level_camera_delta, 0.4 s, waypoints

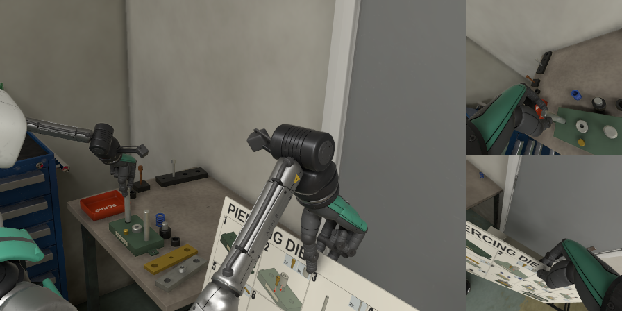R 143 504 726, -14 98 -12, 79 18 59, 0, tips 16 39 124, 24 50 126, 6 52 124, -10 43 56, -22 42 51. L -267 780 1449, 0 100 0, -24 0 -97, 4, tips 15 -33 124, 16 -59 125, 7 -45 63, -10 -43 56, -22 -42 51. Base. Camera 907, 2 42 91, 100 -4 0

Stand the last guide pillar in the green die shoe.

R499498500t510536480i492477488m498486492r500499500l501499501 L500509500501500500496t502485496i503514495m500500501r500500500l501501501 B500500500
